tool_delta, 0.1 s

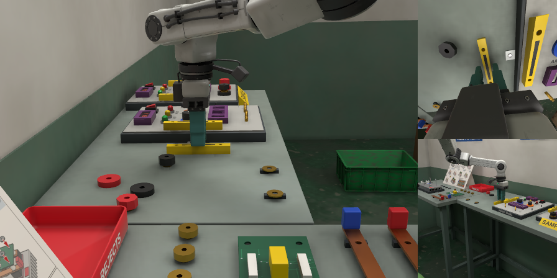R -28 276 884, 0 100 0, 4 0 100, 25. Base. Camera 310, -1 30 95, 100 3 0

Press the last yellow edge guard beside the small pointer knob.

R500500514500500499500 B500500500
